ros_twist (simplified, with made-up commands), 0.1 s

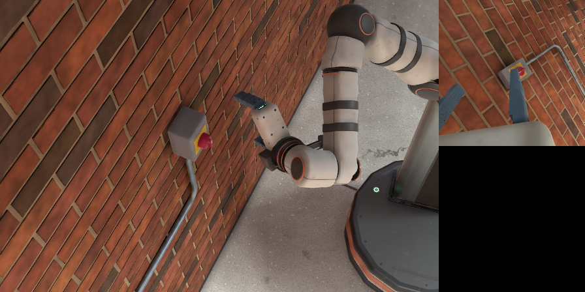R 301 -482 1128, -50 -61 -62, 38 50 -78, 96. Camera 907 -303 2280, -43 -20 -88, -30 95 -6

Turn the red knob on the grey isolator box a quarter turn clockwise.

twist: {linear: {x: 0.039, y: -0.133, z: -0.133}, angular: {x: -1.20, y: 0.07, z: -0.05}}
gripper: {position: 0.096}
